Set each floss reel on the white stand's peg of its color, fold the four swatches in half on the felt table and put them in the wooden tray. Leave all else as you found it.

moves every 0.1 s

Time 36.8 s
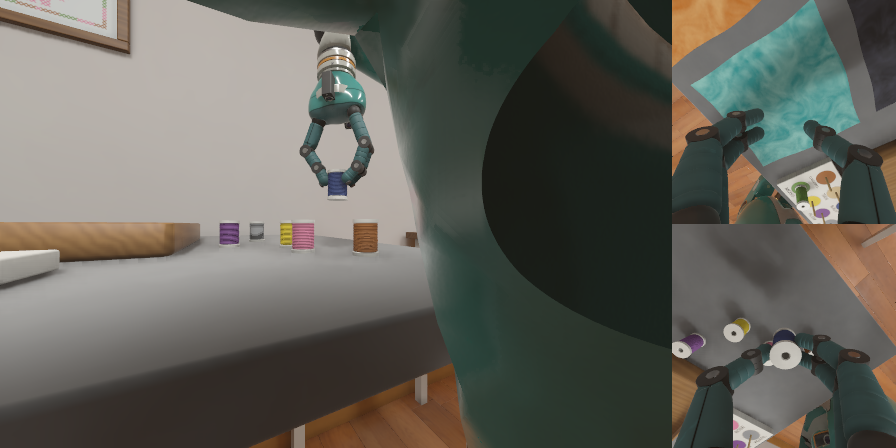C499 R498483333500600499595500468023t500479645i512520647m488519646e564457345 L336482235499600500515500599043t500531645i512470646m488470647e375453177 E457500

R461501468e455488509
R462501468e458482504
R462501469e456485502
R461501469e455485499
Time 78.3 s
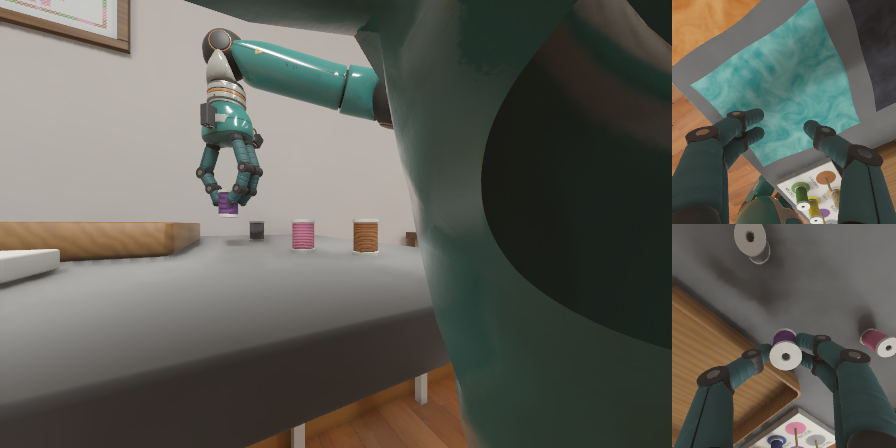C499 R454487342500600500595500468023t500480645i512520647m488520646e527448346 L336482235499600500515500599043t500531645i512470646m488470647e375453177 E457500

R494471480
R491483465
R489492457
R488498454
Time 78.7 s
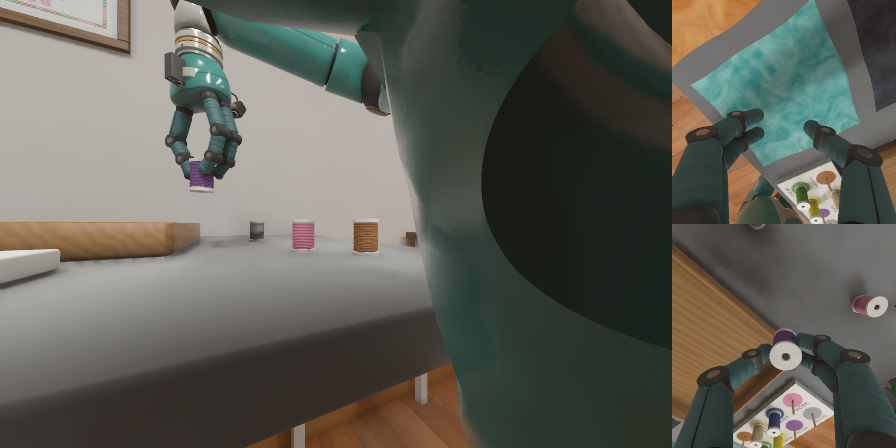C499 R450480327500600500595500468023t500480645i512520647m488520646e521443343 L336482235499600500515500599043t500531645i512470646m488470647e375453177 E457500

R487500454
R487501454
R488500455e477491488
R488500455e477490486
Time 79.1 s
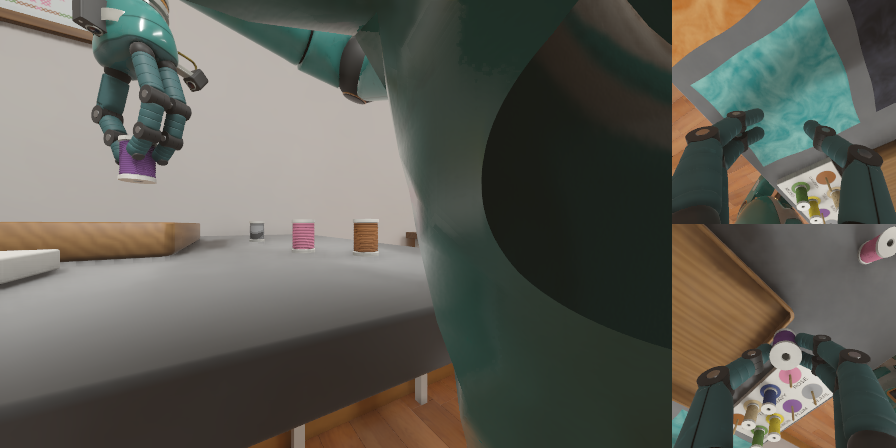C499 R445480307500600500595500468023t500480645i512520647m488520646e511440339 L336482235499600500515500599043t500531645i512470646m488470647e375453177 E457500

R488501454e475492485
R488501454e474492483
R487500454
R487500455
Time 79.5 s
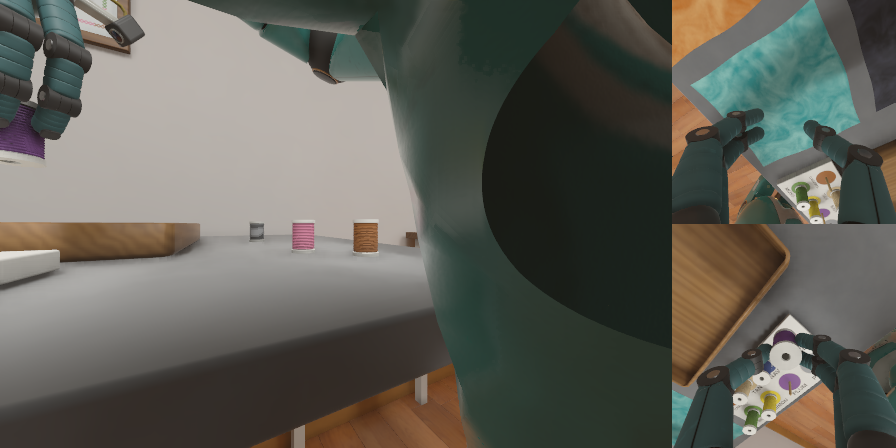C499 R439481287500600500595500468023t500480645i512520647m488520646e500436331 L336482235499600500515500599043t500531645i512470646m488470647e375453177 E457500

R488500455
R488500455
R488501457
R489501459
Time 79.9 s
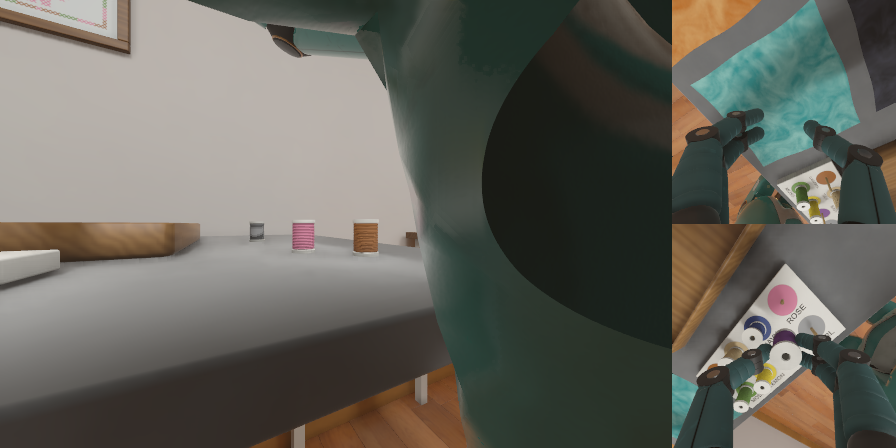C499 R434481268500600500595500468023t500480645i512520647m488520646e488433321 L336482235499600500515500599043t500531645i512470646m488470647e375453177 E457500

R491500466
R493501472
R495504480
R496506488
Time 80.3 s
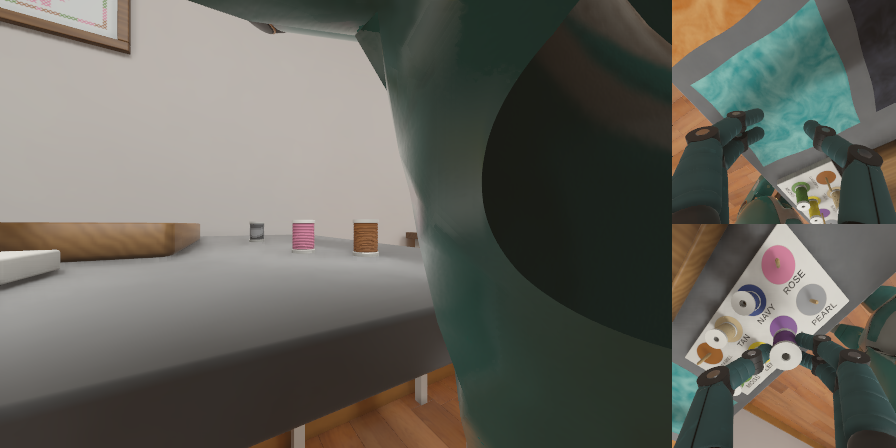C499 R431482258500600500595500468023t500480645i512520647m488520646e481433312 L336482235499600500515500599043t500531645i512470646m488470647e375453177 E457500

R498504495
hold
hold
hold
R499502500
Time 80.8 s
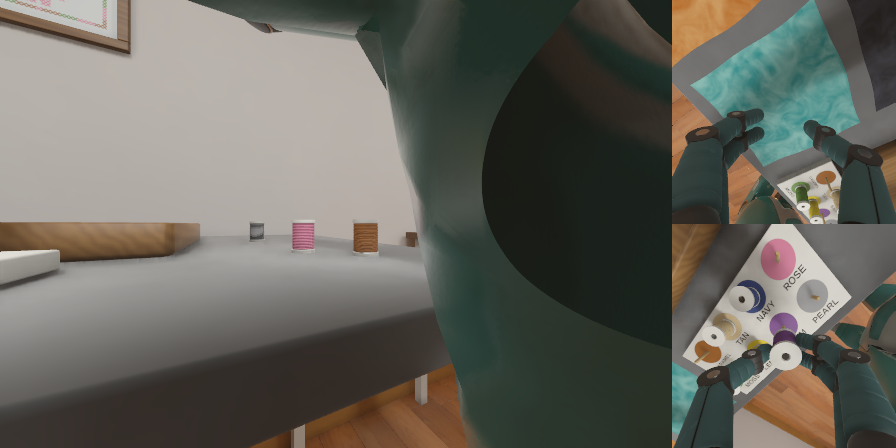C499 R430483256500600500595500468023t500480645i512520647m488520646e480433311 L336482235500600500515500599043t500531645i512470646m488470647e375453177 E457500

R499505500
R499506500
R499505500
R500505500
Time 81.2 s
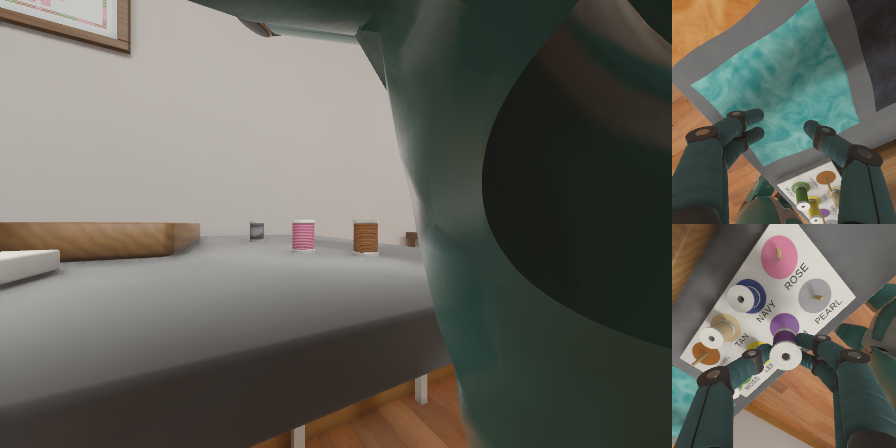C499 R430485256500600500595500468023t500480645i512520647m488520646e480434311 L336482235500600500515500599043t500531645i512470646m488470647e375453177 E457500

R500506500
R500506500
R500506500
R500505500
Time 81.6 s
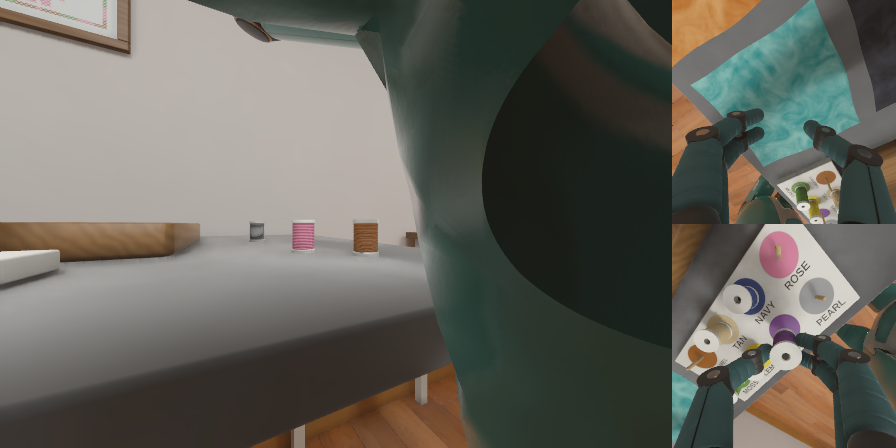C499 R430488256500600500595500468023t500480645i512520647m488520646e479435312 L336482235500600500515500599043t500531645i512470646m488470647e375453177 E457500

R500505500
R500505500
R500505500
R500505500
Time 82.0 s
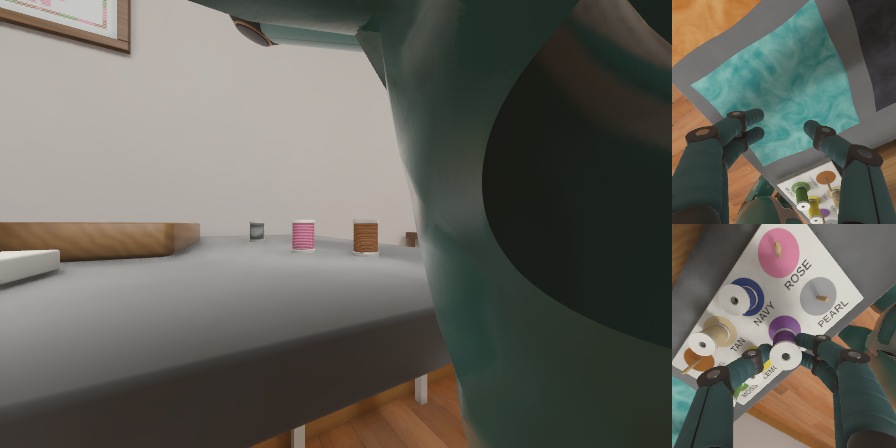C499 R430490256500600500595500468023t500480645i512520647m488520646e479436312 L336482235500600500515500599043t500531645i512470646m488470647e375453177 E457500

R500505500e501499500
R500505500
R500505500
R500505500
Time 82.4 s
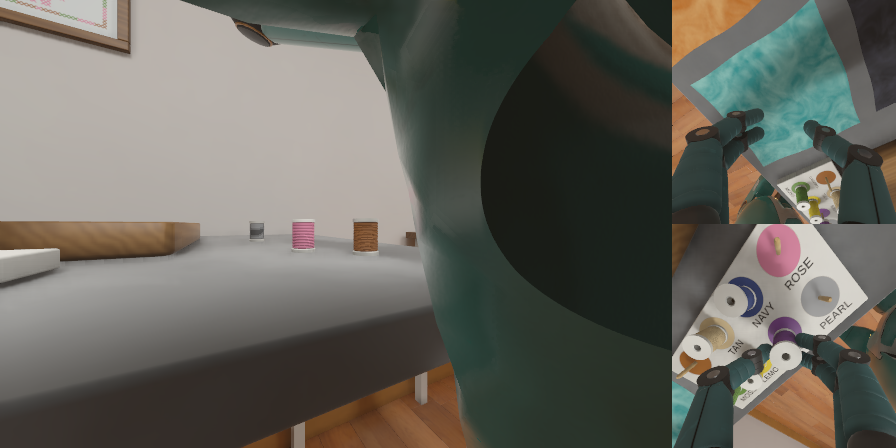C499 R430492256500600500595500468023t500480645i512520647m488520646e479436312 L336482235499600500515500599043t500531645i512470646m488470647e375453177 E457500

R500505500
R500505500
R500505500
R500505500
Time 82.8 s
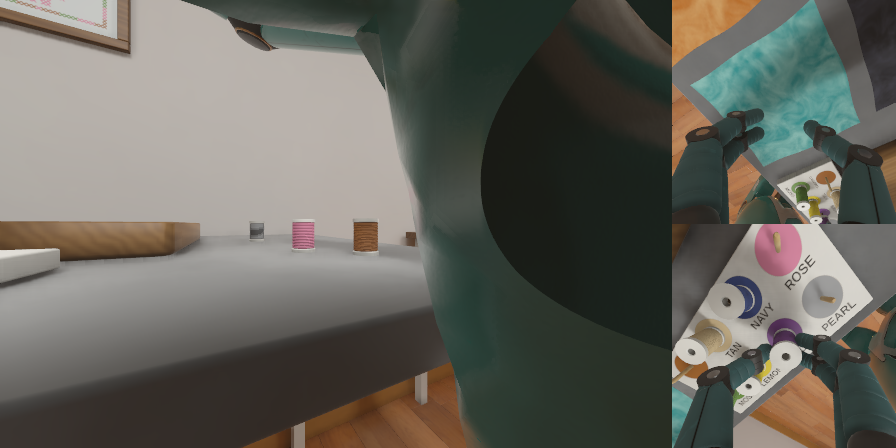C499 R430494256500600500595500468023t500480645i512520647m488520646e479437313 L336482235499600500515500599043t500531645i512470646m488470647e375453177 E457500

R500505500
R500505500
R500505500
R500504500
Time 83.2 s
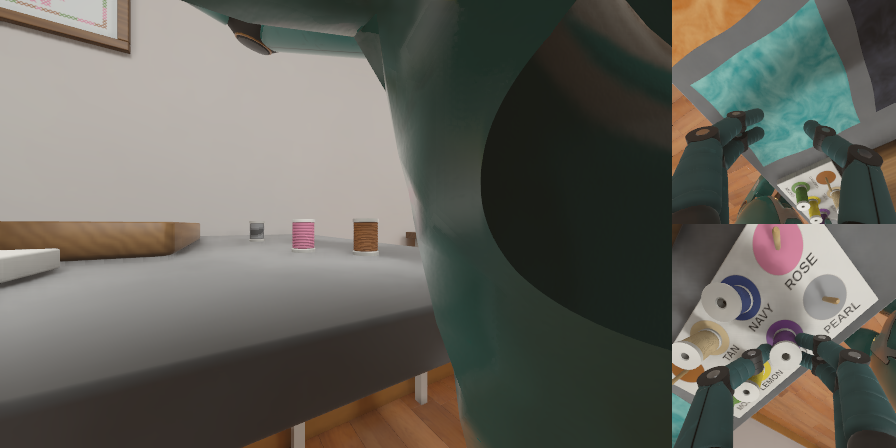C499 R430496256500600500595500468023t500480645i512520647m488520646e478438313 L336482235500600500515500599043t500531645i512470646m488470647e375453178 E457500

R500503500
R500502500
R500502500
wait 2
Rt500507498i500495499m500496499
Rt500502500i500498500m500498500
Rt500499500i500501500m500501500
Rt500498500i500502500m500502500
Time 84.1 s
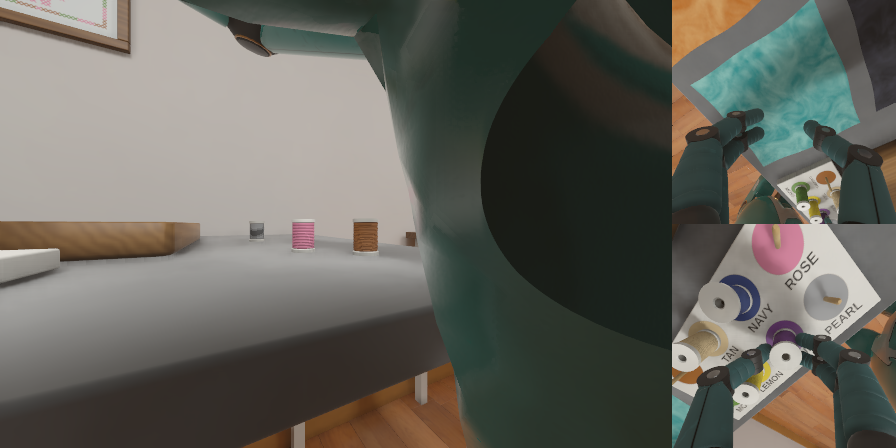C499 R430497256500600500595500468025t500479646i512521647m488520647e478439313 L336482235499600500515500599043t500531645i512470646m488470647e375453177 E457500

Rt500497500i500503500m500503500
Rt500496500i500504500m500504500
Rt500493500i500507500m500507500
hold
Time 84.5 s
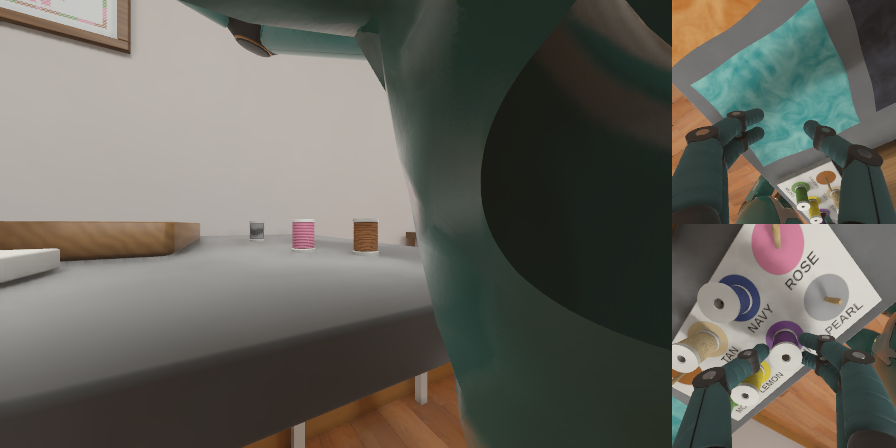C499 R430497256500600500595500468032t500475646i512524647m488524647e478439313 L336482235500600500515500599043t500531645i512470646m488470647e375453177 E457500

hold
hold
hold
hold
R500494500t500495500i500505500m500505500
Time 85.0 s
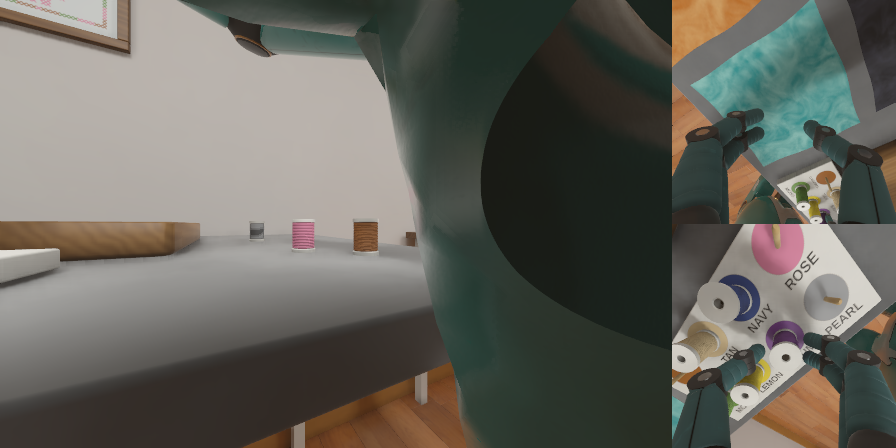C499 R430497256500600500595500468042t500470646i512529647m488529647e478439313 L336482235500600500515500599043t500531645i512470646m488470647e375453177 E457500

R500487500
R500480500
R501474502
R503473512
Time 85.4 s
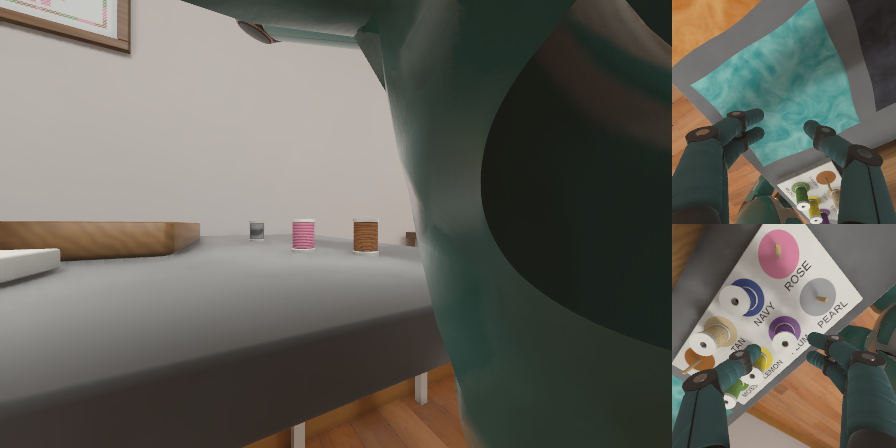C499 R430488257500600500595500468051t500466646i512534647m488533647e479435312 L336482234500600500515500599043t500531645i512470646m488470647e375453177 E457500

R505476524m500501500
R507485536
R509496544
R510502547
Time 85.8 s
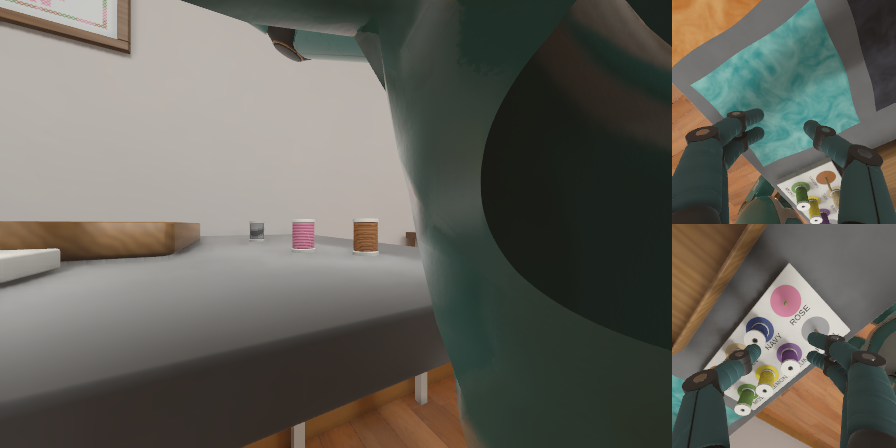C499 R434483274500600500595500468051t500466646i512534647m488534647e488434321 L336482235500600500515500599043t500531645i512470646m488470647e375453177 E457500

R511502547
R511501547
R510501547e526505521
R510502547e527504519
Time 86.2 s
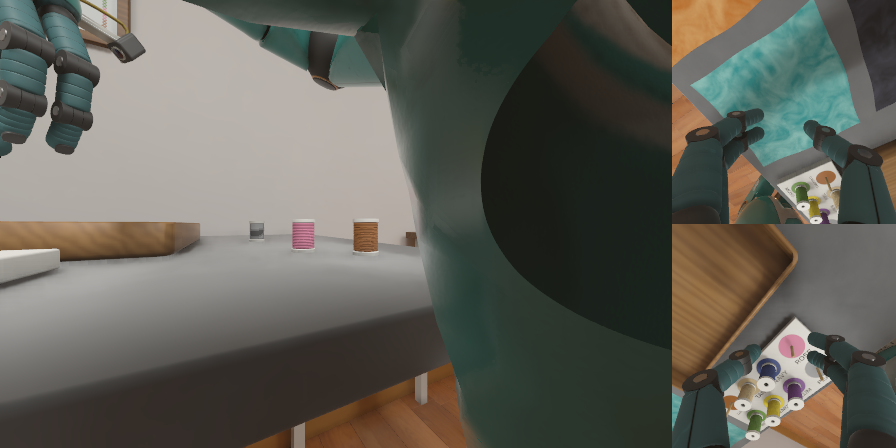C499 R438483294500600500595500468051t500466646i512534647m488534647e499438332 L336482235500600500515500599043t500531645i512470646m488470647e375453177 E457500

R510501547
R510501547
R510502547
R510502547
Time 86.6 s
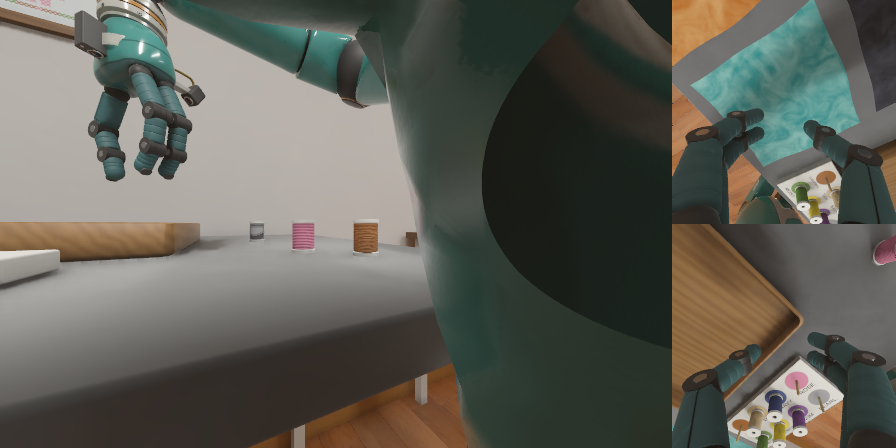C499 R442484312500600500595500468051t500466646i512534647m488534647e510441340 L336482235500600500515500599043t500531645i512470646m488470647e375453177 E457500

R510501547
R510501547
R510501547
R510501547
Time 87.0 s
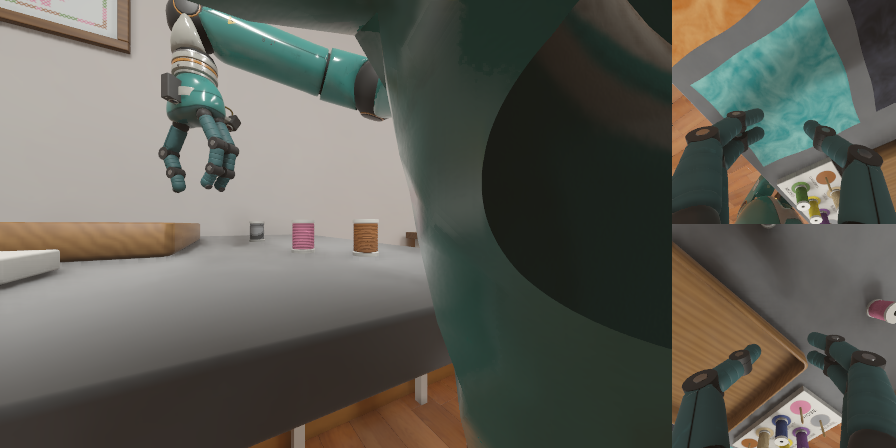C499 R447485333500600499595500468051t500466646i512534647m488534647e518445344 L336482235500600500515500599043t500531645i512470646m488470647e375453177 E457500

R510501547
R510502547
R510502547e509502502
R510501545
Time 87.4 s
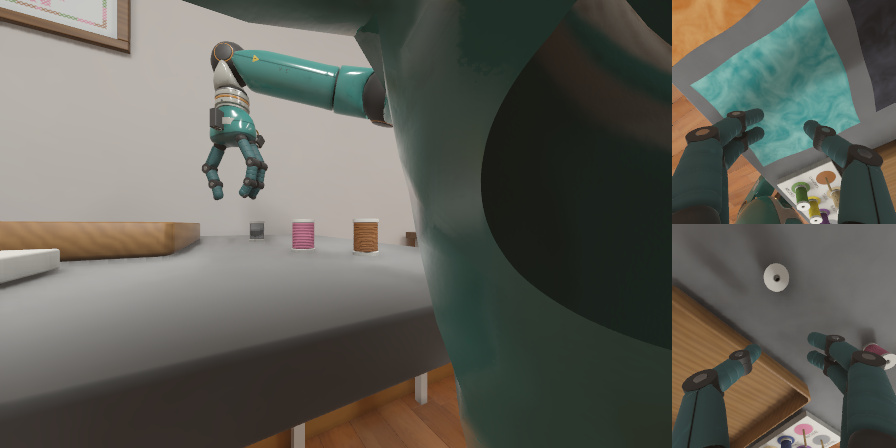C499 R452485356500600499595500468051t500466646i512534647m488534647e523447346 L336482235500600500515500599043t500531645i512470646m488470647e375453177 E457500

R509500542
R508503535
R506504528
R504507519
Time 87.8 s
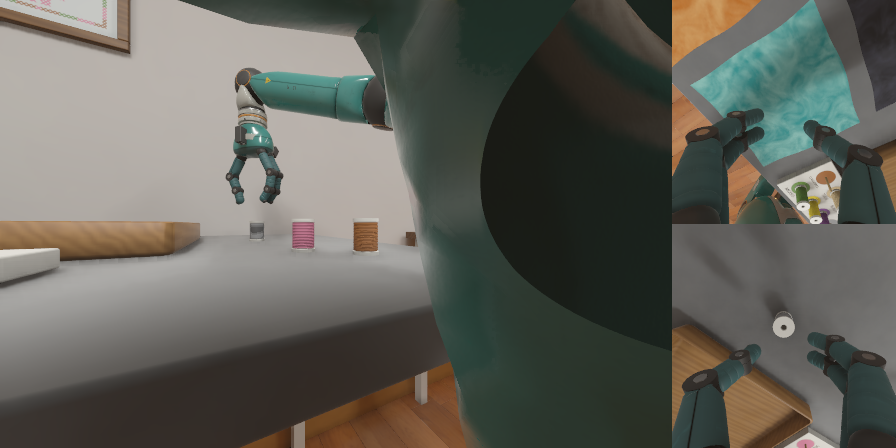C499 R456486370500600499595500468051t500466646i512534647m488534647e523449346 L336482235499600500515500599043t500531645i512470646m488470647e375453177 E457500

R502509510
R501506505
hold
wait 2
R500503500t500502500i500499500m500499500
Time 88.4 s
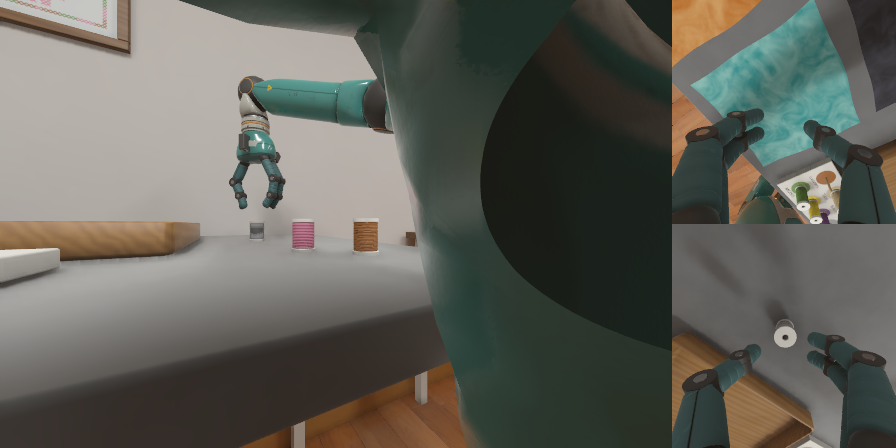C499 R456489372500600500595500468051t500466646i512534647m488534647e523450347 L336482235500600500515500599043t500531645i512470646m488470647e375453178 E457500

R500506500t500506499i500496499m500496499
R500510500t500502500i500499500m500499500
R500513499t500505499i500495500m500496500
R500515499t500499500i500498500m500498500
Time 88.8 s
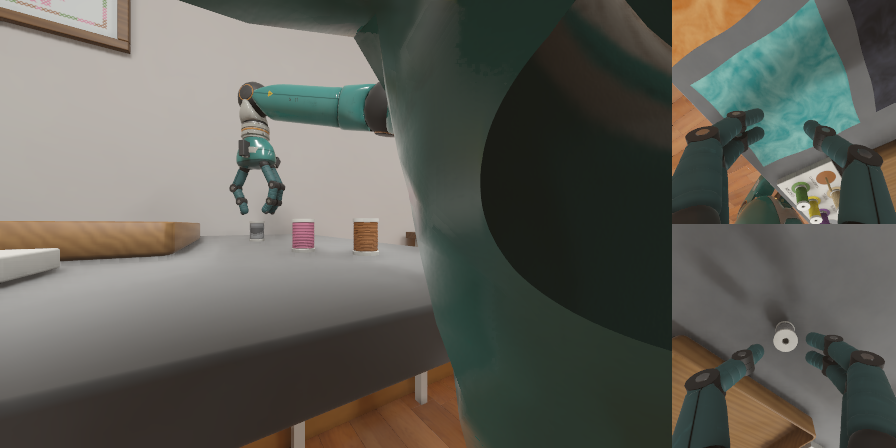C499 R456493372500600500595500468045t500469645i512531647m488532646e524451347 L336482235500600500515500599043t500531645i512470646m488470647e375453178 E457500

R500516500t500504500i500497500m500497500
R500516500t500499500i500501500m500499500
R500514500i500501500
R500511500i500501500m500501500
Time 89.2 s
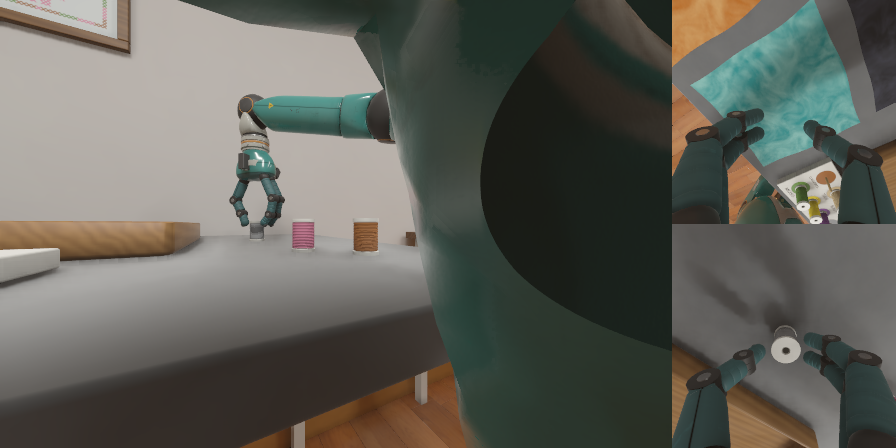C499 R456498372500600500595500468042t500471645i512530647m488529646e525454348 L336482235500600500515500599043t500531645i512470646m488470647e375453178 E457500

R500508500
hold
R500501500
hold
hold
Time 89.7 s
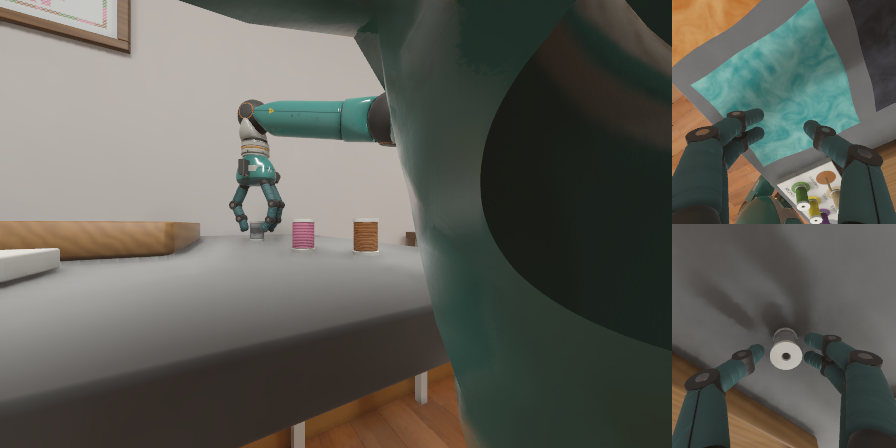C499 R456501372500600500595500468044t500469645i512530647m488530646e525455348 L336482235500600500515500599043t500531645i512470646m488470647e375453178 E457500

Rt500504500i500496500m500496500
Ri500495500
Rt500504500i500495500m500496500
Rt500504500i500495500m500496500
Rt500504500i500495500m500496500
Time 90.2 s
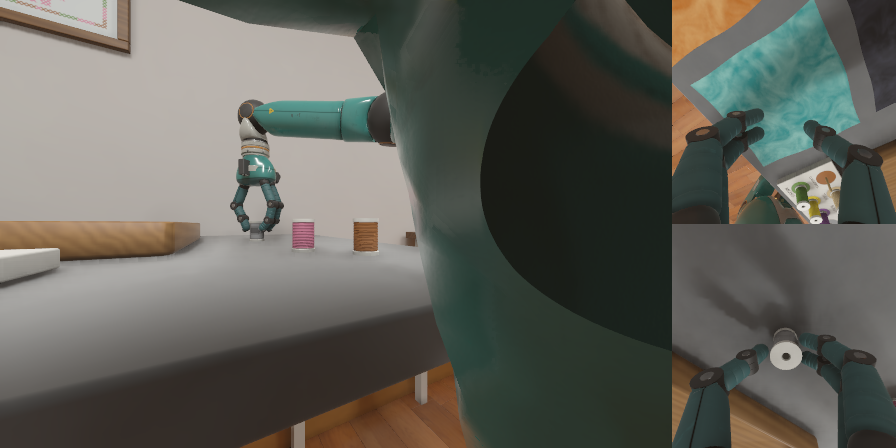C499 R456501372500600500595500468034t500474645i512525646m488526646e525455348 L336482235500600500515500599043t500531645i512470646m488470647e375453178 E457500

Rt500504500i500495500m500496500
Rt500504500i500495500m500496500
Rt500504500i500495500m500496500
Rt500499500i500501500m500496500
Ri500501499m500496500
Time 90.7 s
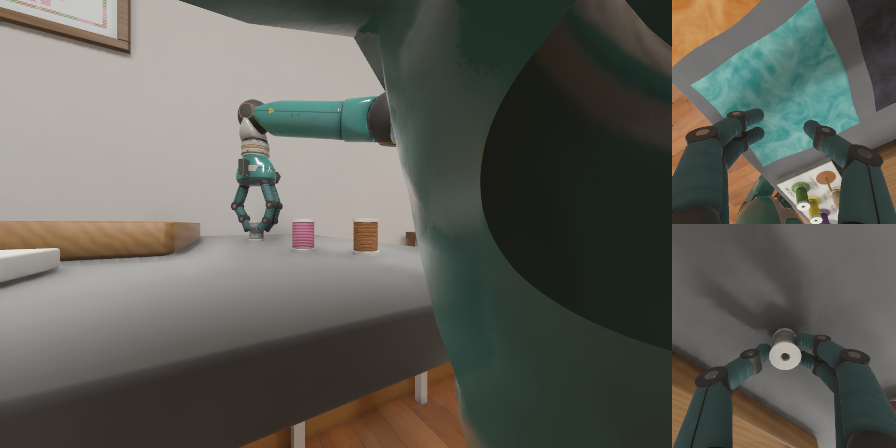C499 R456501372500600500595500468026t500478645i512521647m488521646e525455348 L336482235500600500515500599043t500531645i512470646m488470647e375453178 E457500

Rt500504499i500496499m500499500
Rt500510498i500493499m500497499
Rt500508498i500494499m500498499
Rt500507498m500496499
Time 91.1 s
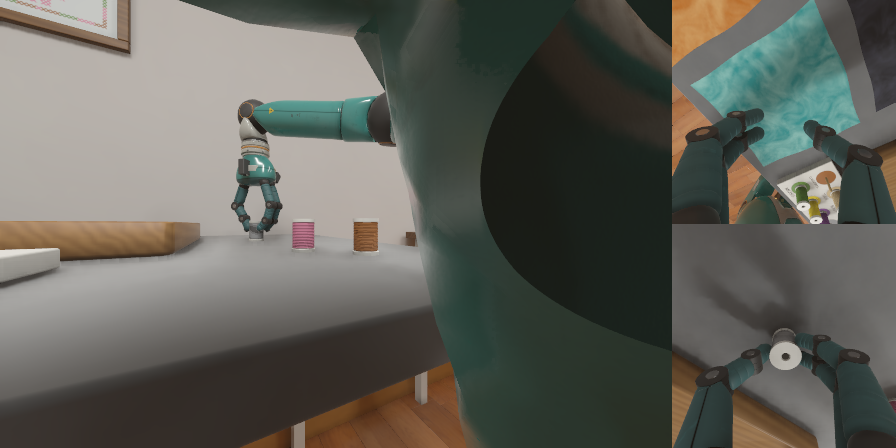C499 R456501372500600500595500468024t500479645i512520647m488520647e525455348 L336482235500600500515500599043t500531645i512470646m488470647e375453178 E457500

Rt500507498i500493498m500495498
hold
hold
R500494500m500496499
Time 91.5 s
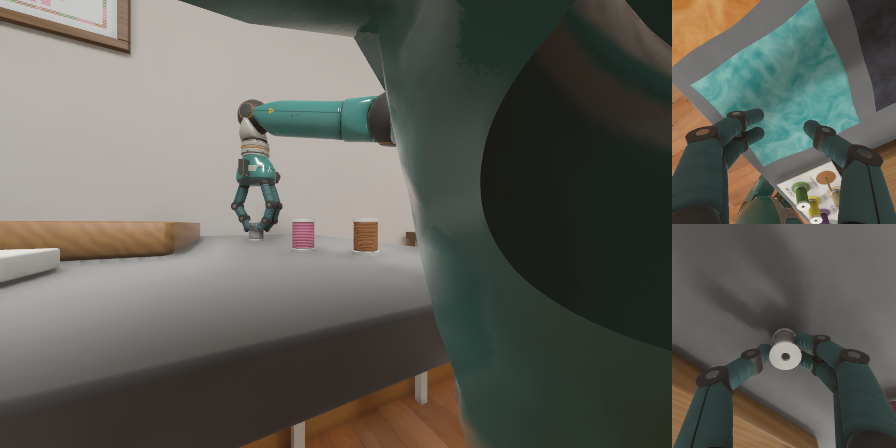C499 R456501372500600500595500468024t500479645i512520647m488520646e525455348 L336482235500600500515500599043t500531645i512470646m488470647e375453178 E457500

R500487500
R500480500
R500474499
R500467498
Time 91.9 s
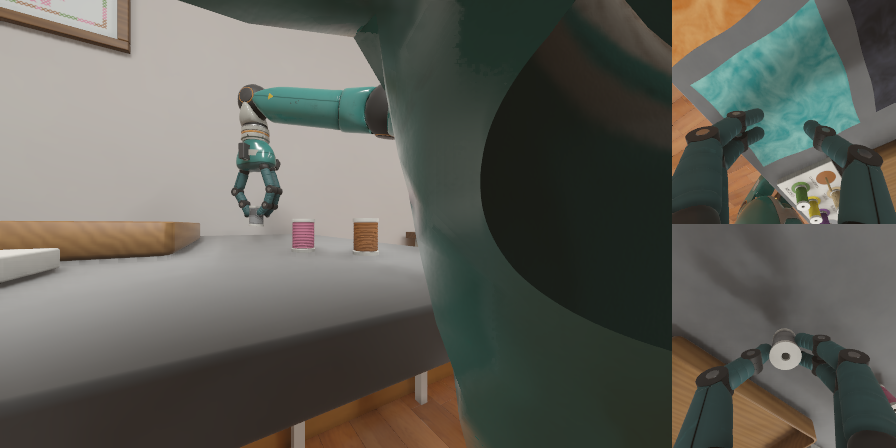C499 R456493372500600500595500468024t500479645i512520647m488520646e524452347 L336482235500600500515500599043t500531645i512470646m488470647e375453178 E457500

R499463494
R498471480e499483494
R497482466
R497491458
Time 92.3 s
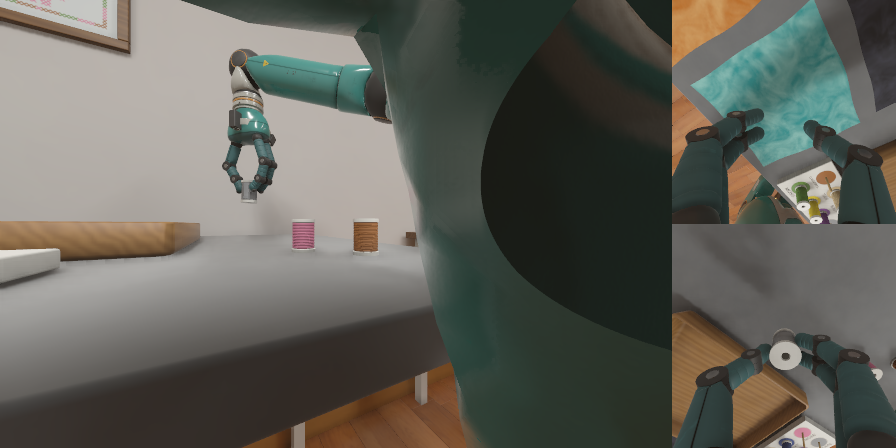C499 R455481361500600500595500468024t500479645i512520647m488520646e524446345 L336482235500600500515500599043t500531645i512470646m488470647e375453178 E457500

R496498454
R496501453
R496500454t500508497i500492497m500495498
R496500454t500510497i500491497m500494498
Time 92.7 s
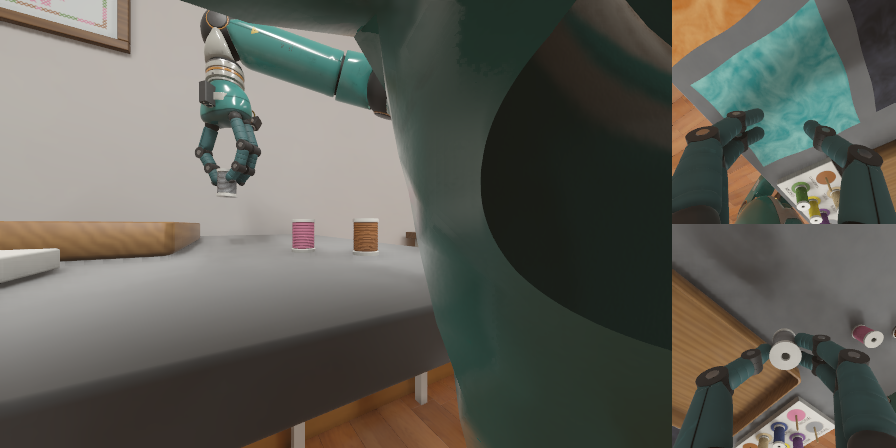C499 R453480344500600501595500468024t500479645i512520647m488520646e525444345 L336482235500600500515500599043t500531645i512470646m488470647e375453177 E457500

R496501453
R496500454m500494498
R496499454i500491497
R496500454e488490493
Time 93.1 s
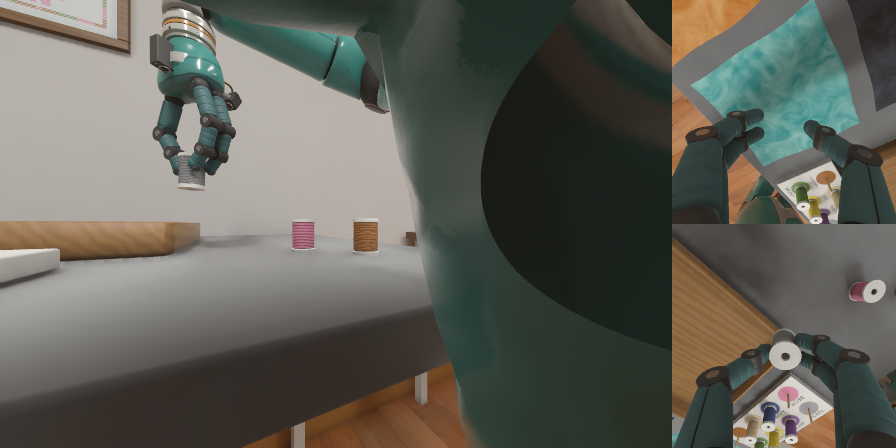C499 R451481321500600501595500468023t500479645i512519646m488519646e521442343 L336482235500600500515500599043t500531645i512470646m488470647e375453178 E457500

R496501454
R496500454
R496500454
R496500454
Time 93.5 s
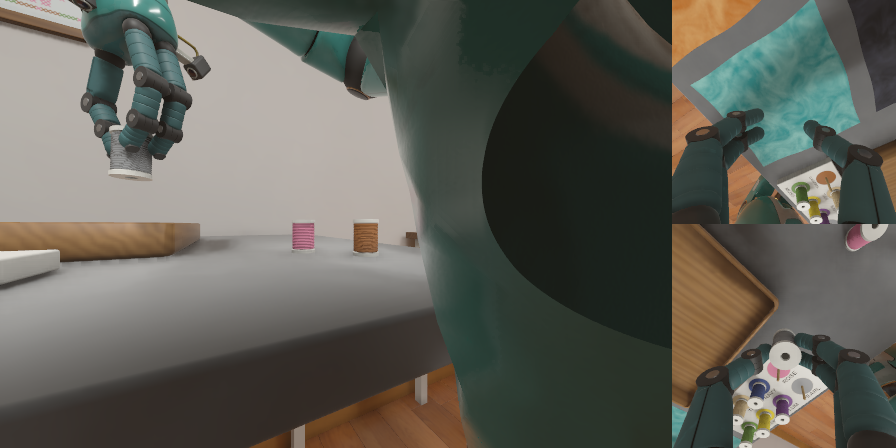C499 R449481301500600501595500468023t500479645i512519646m488519646e513438339 L336482235500600500515500599043t500531645i512470646m488470647e375453177 E457500

R496501454
R496500454
R496500454
R496500456e479487480
